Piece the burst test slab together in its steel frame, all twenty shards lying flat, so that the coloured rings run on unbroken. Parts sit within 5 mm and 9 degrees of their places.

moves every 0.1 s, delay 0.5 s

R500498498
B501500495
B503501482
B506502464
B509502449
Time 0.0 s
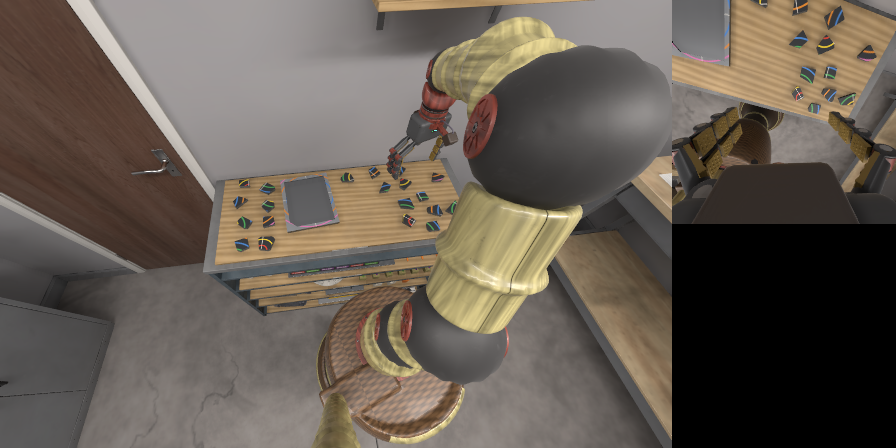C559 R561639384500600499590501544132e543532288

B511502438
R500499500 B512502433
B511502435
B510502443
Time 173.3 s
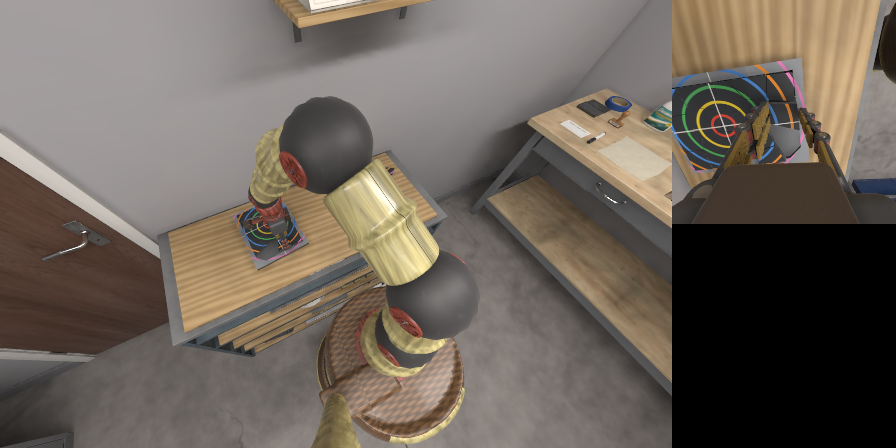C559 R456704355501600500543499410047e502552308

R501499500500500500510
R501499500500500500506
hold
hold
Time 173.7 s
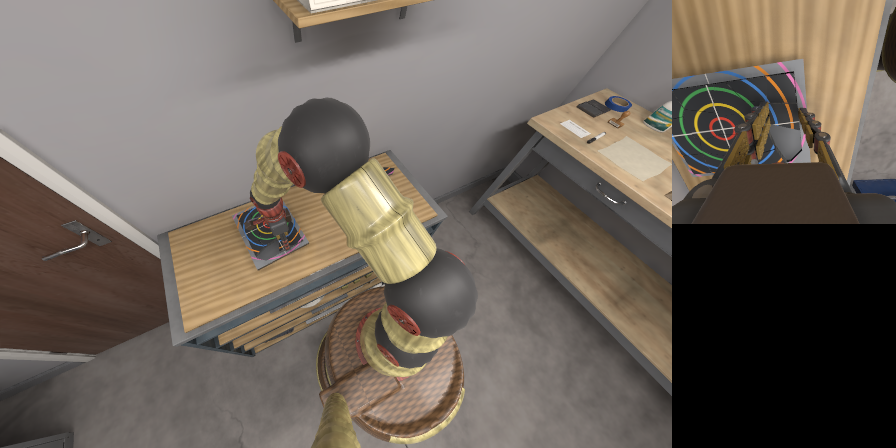C559 R457706356501600500543499410047e501553309

hold
hold
hold
hold
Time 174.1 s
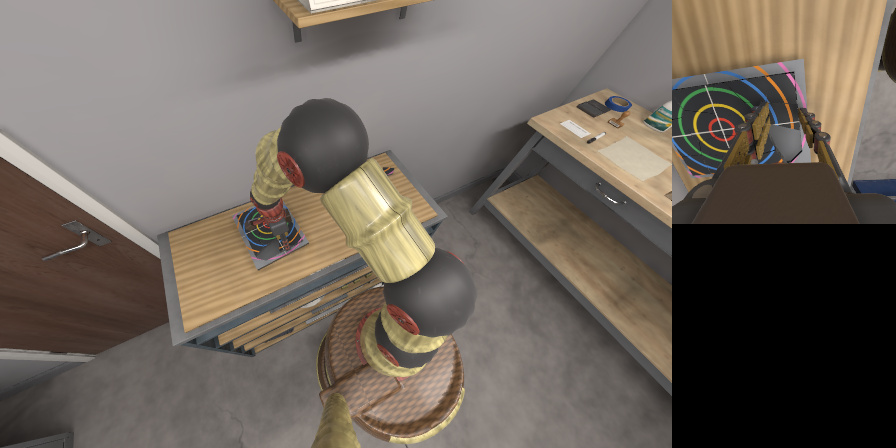C559 R457706356501600500543499410047e501553309

hold
hold
R503490500
R508483502
R526485510500503500500
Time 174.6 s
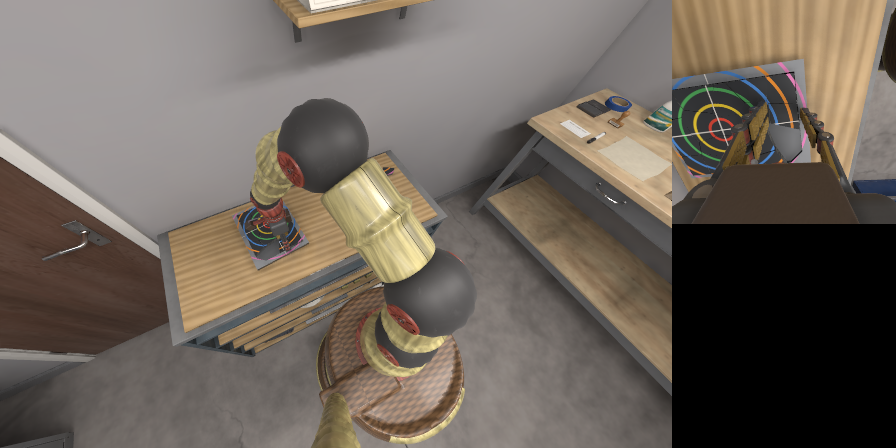C559 R457706356501600500543499410053e501553309

R545493517500506500513
R556497523500513500500
R560498525500520500500
R561499526500525500500
R562499525500528500500
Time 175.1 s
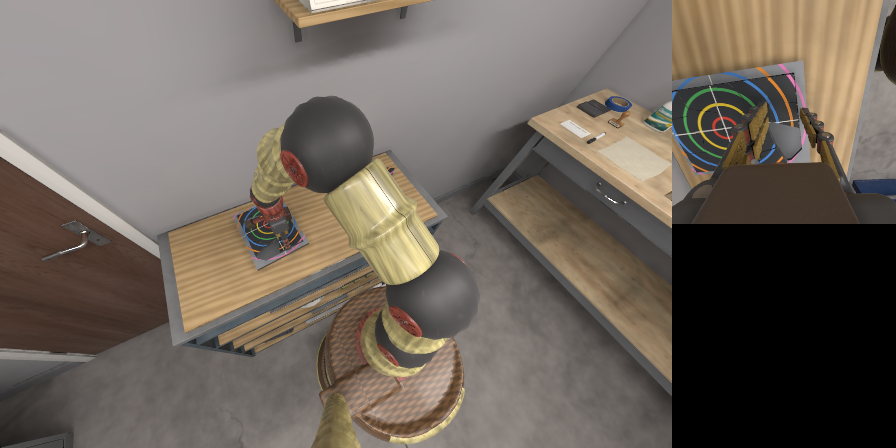C559 R459702357501600500543499410053e506550308

R561498525501529499500
R561498525501529499500
R562499525500529499500
R562499526500529499500
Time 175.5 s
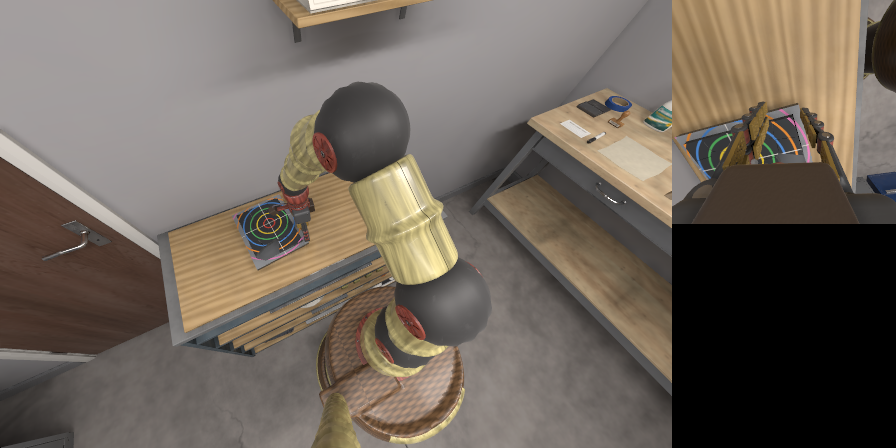C559 R484701367500600499517499401056e516549312

R562499526500529499500
R561499525501529499500
R561499525501530498500
R561498525500529498500
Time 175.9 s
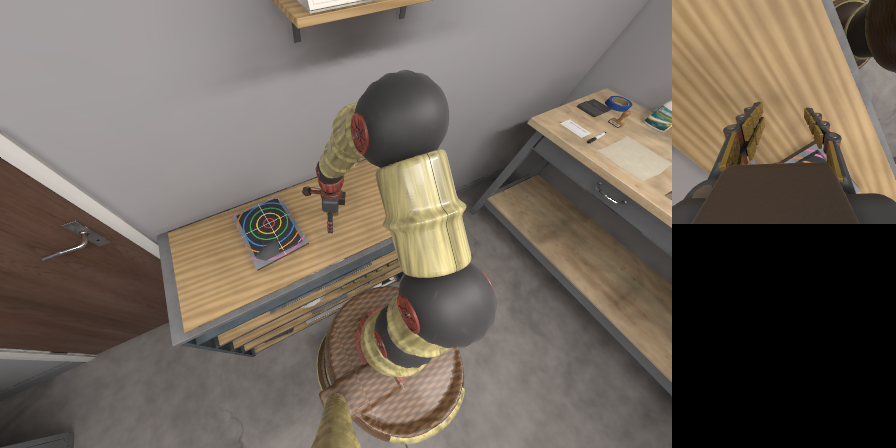C559 R509701378499600499476499403066e527549316

R561498525500526499500
R559499525501522499500
R552502521501516498500
R542504517500509498500
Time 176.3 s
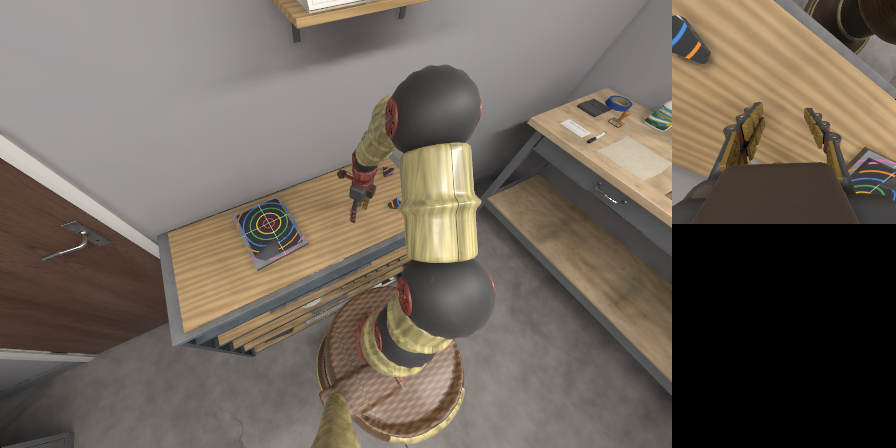C559 R531701387499600499442498418066e538551322

R527506510500504499500
R514507505
R505504501
hold
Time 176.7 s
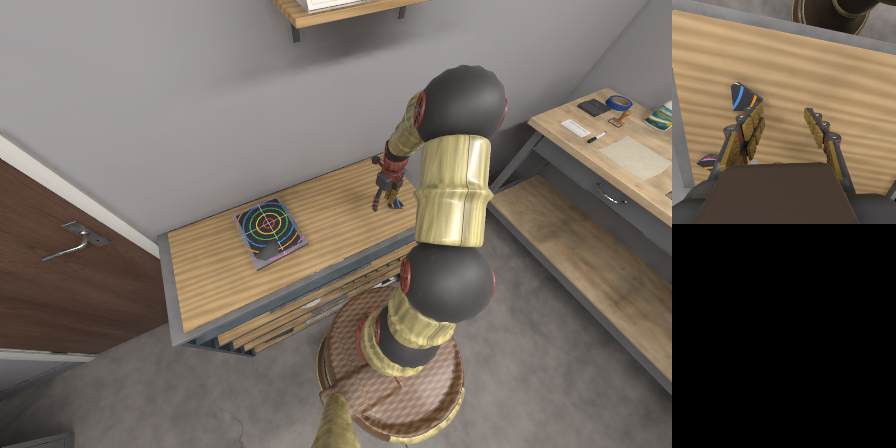C559 R558702398499600499416498445066e548555328

hold
R499499499
hold
hold
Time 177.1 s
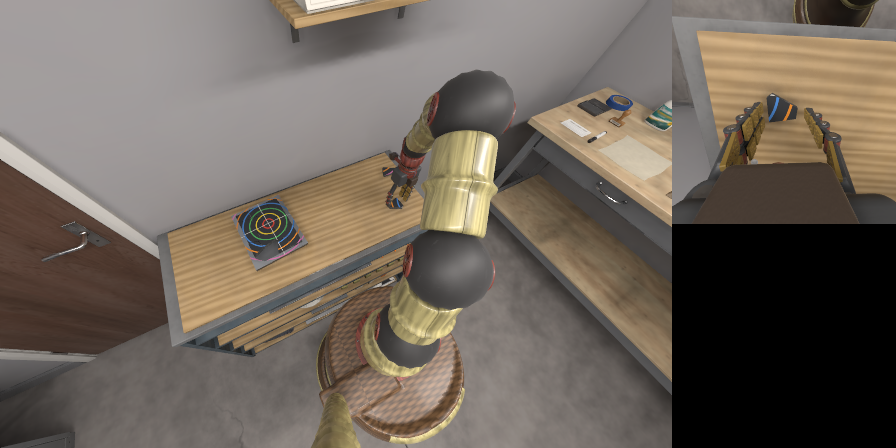C559 R566705401499600498414498448066e552558332

R499498499
R498498498
hold
hold
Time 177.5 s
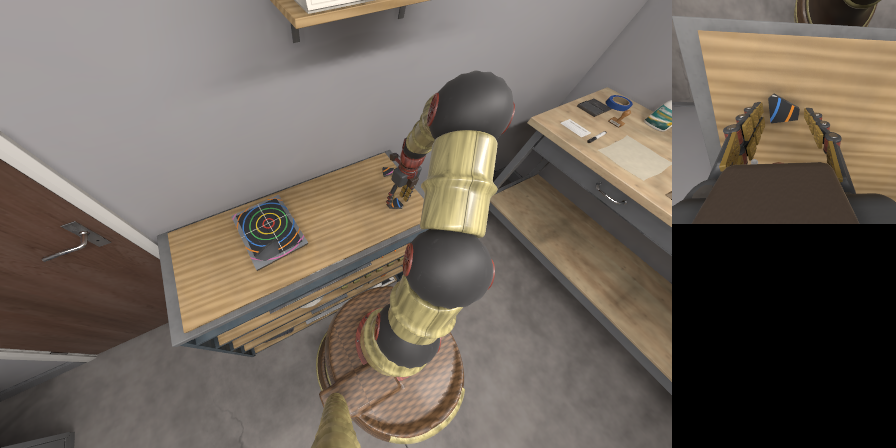C559 R566705402499600499414499448066e552558332

hold
R500503499
R500507499501500499500
R499508499
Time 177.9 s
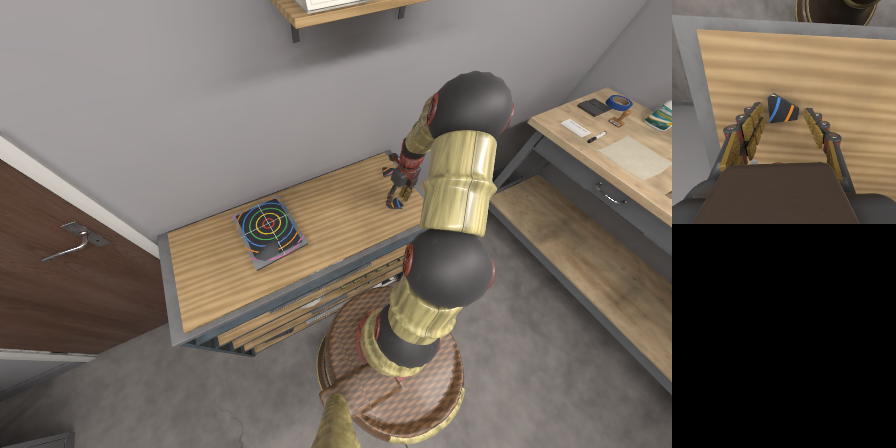C559 R565705402499600499414499448066e552558332

R499505499500500500482
R500503499500500500500
R500501499
hold
hold
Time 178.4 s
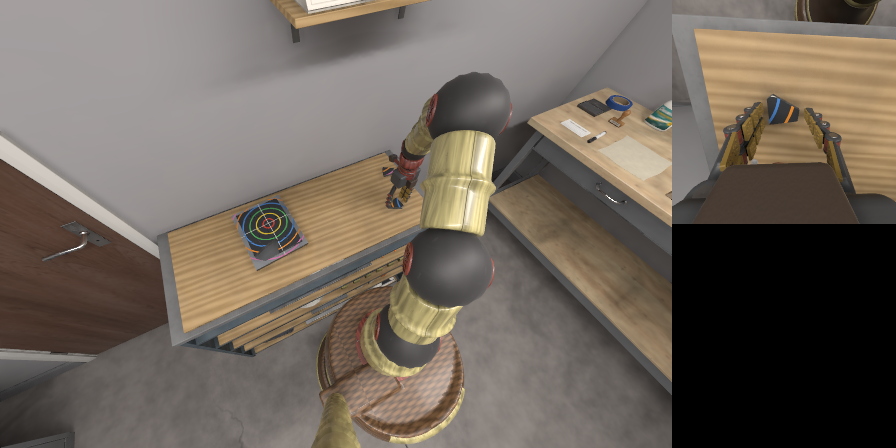C559 R565708402500600499414500448066e552559333

hold
hold
hold
R500499499500500500494
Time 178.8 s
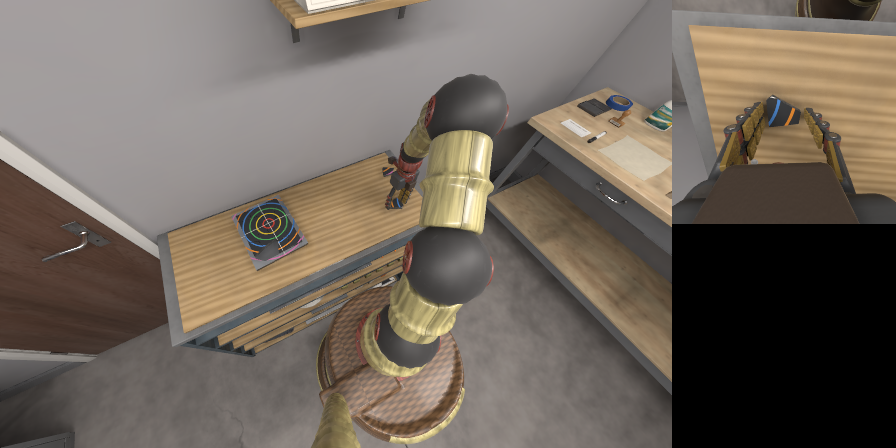C559 R565709402500600499415500448060e552560334

R500497499
R500489498
R497480497
R481475491500498500500
R463476483500494500500
R449484477500487500500
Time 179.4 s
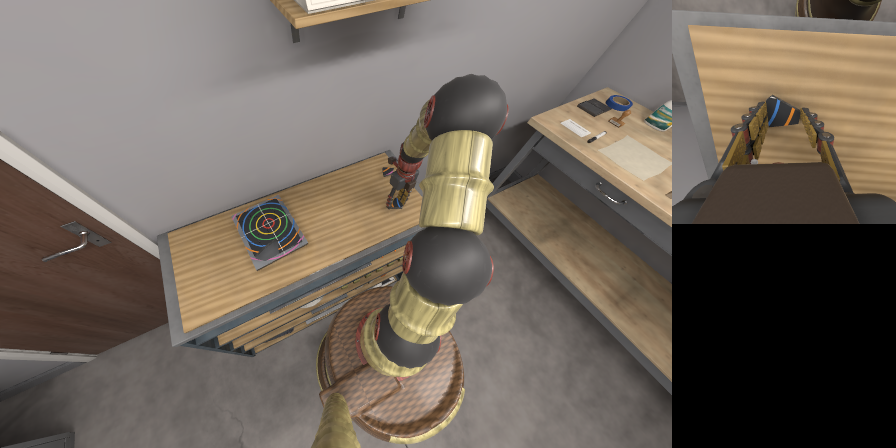C559 R565709402500600499415500448053e552560334

R442493474500481501500
R440498473500475501500
R440499473499471501500
R440499473499469501500
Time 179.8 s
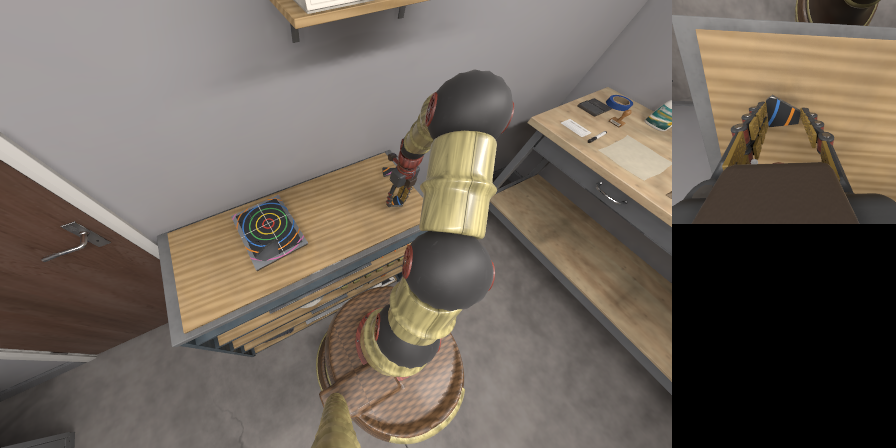C559 R558701398500600499416500445053e547554327

R440499473499469501500
R440499472500469501500
R440499472500469501500
R440499473499469501500
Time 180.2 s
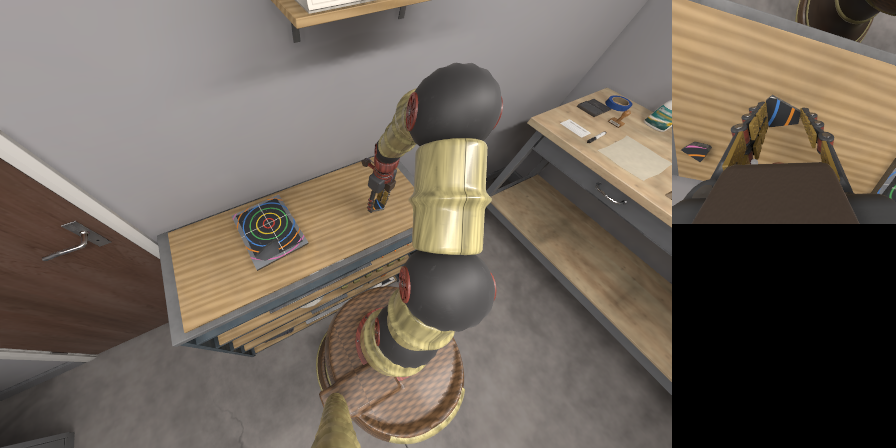C559 R537699390501600500435501424053e537550320

R440499473499469501500
R440499473499469502500
R440499472499468502500
R440499472499469501500
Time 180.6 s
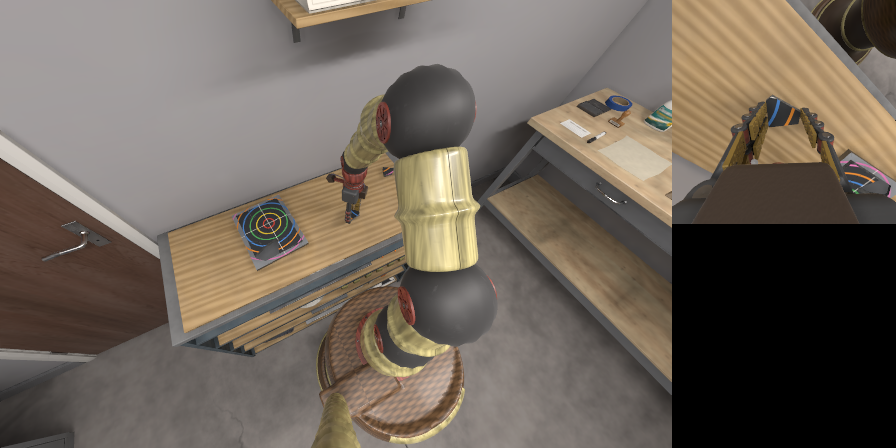C559 R512699379502600500475501403053e527547314

R441499473499470501500
R441499474499473501500
R442500475499478502500
R449501477499485501500
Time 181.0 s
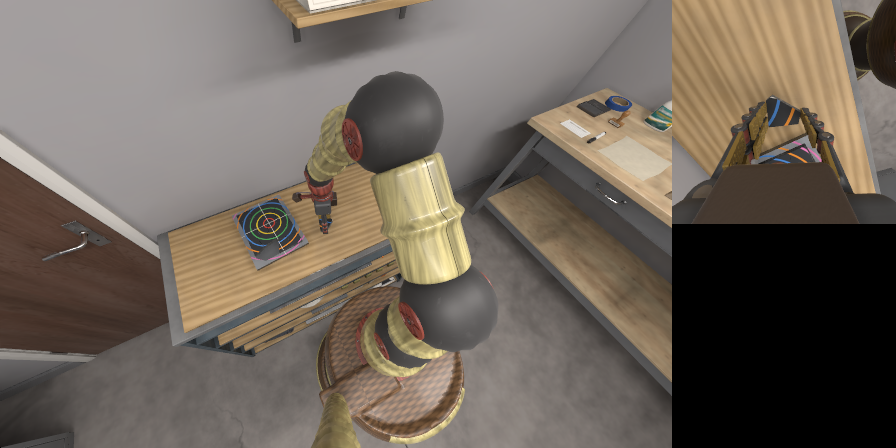C559 R484699367501600500525500403053e517547309

R459502481499491501500
R473504488
R486506493
R495504497
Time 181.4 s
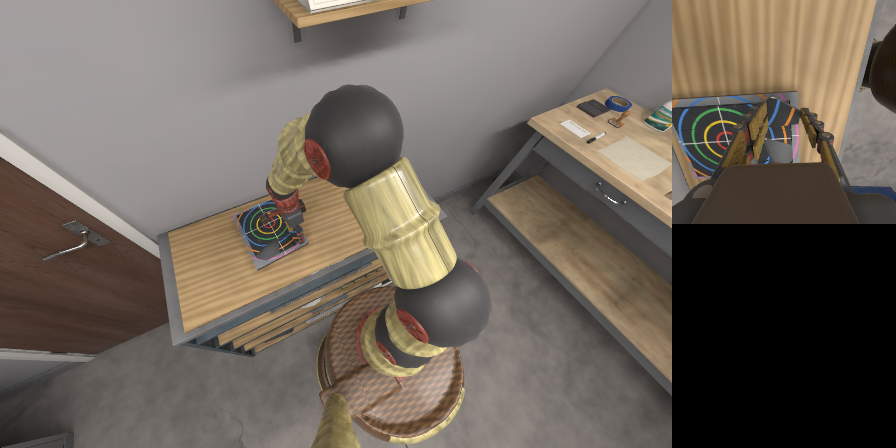C559 R460699356502600500560499420053e505549306

hold
hold
hold
hold
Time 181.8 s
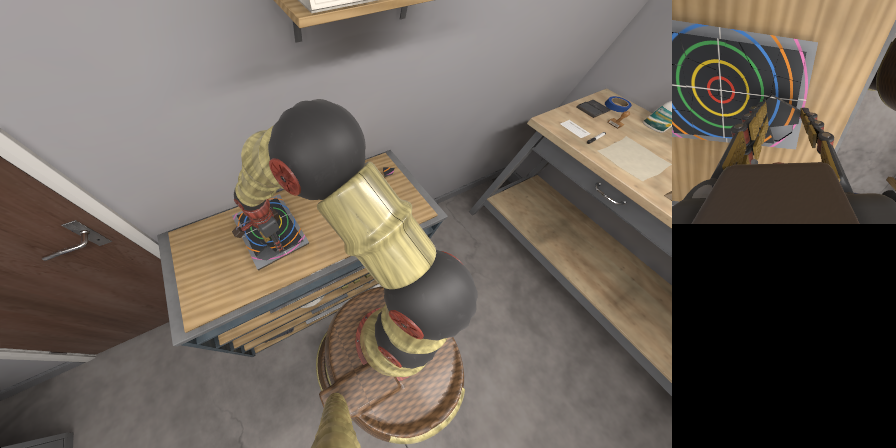C559 R447701350501600500566499425053e499552305

hold
R502498500
R503498500
hold
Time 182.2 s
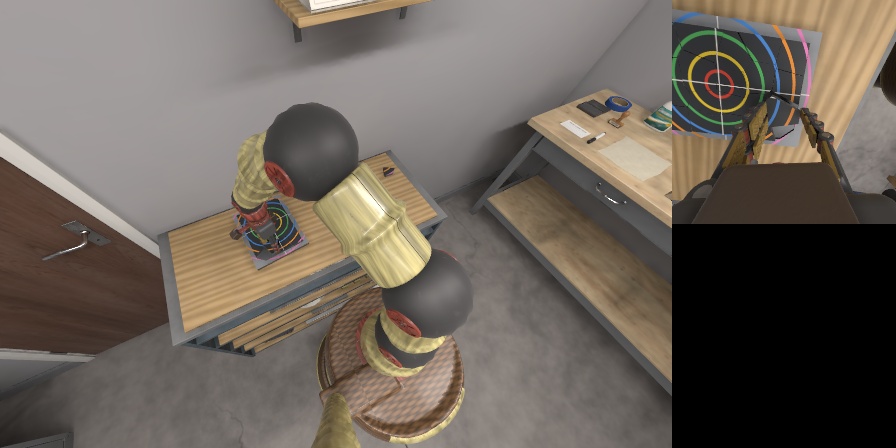C559 R447702350501600500566499425053e498552306

hold
hold
hold
hold
hold
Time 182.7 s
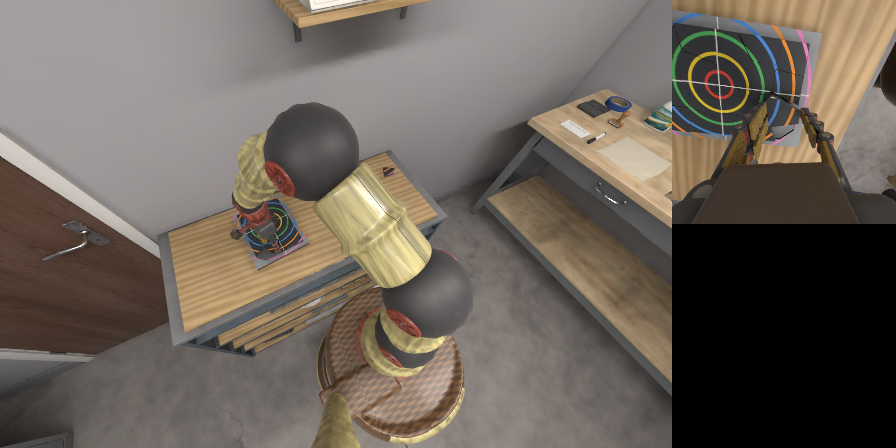C559 R447702350501600500566499425053e498552305

R501500500501499501500
R501502500
R501503500
R501504500
R502504501
R503503502
R502501502
R502501500
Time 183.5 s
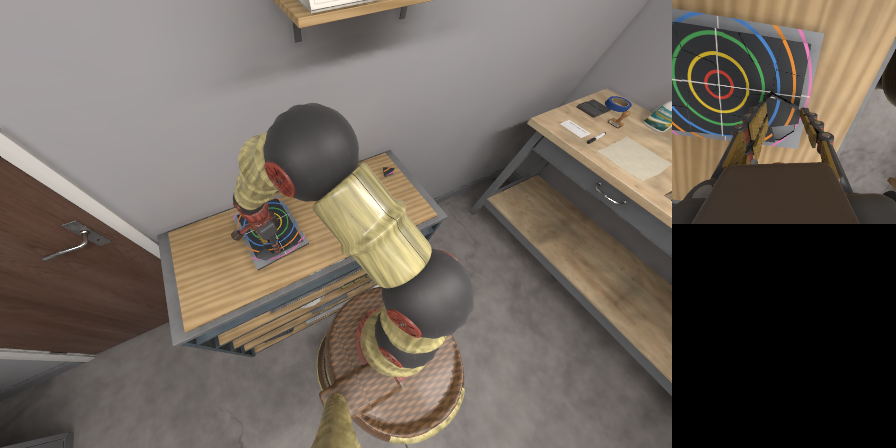C559 R447703350500600500566500425053e498553306

hold
R502500499500500500510
R501499500500500500506
hold
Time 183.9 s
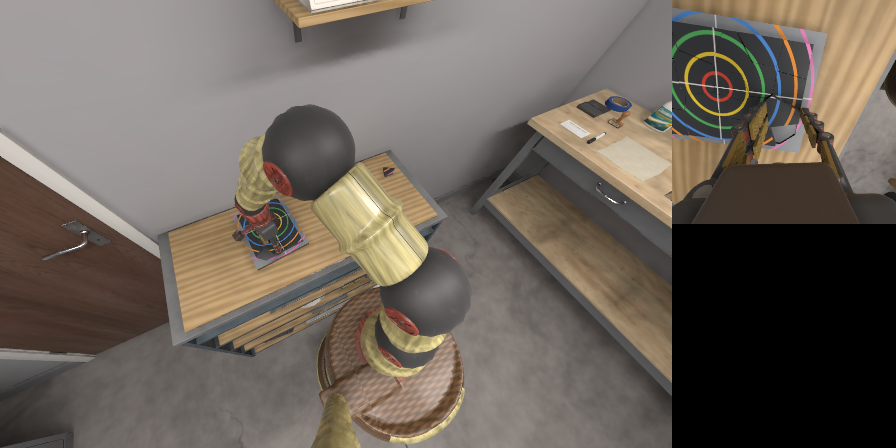C559 R447705351500600500566500425053e497554307

hold
hold
hold
hold
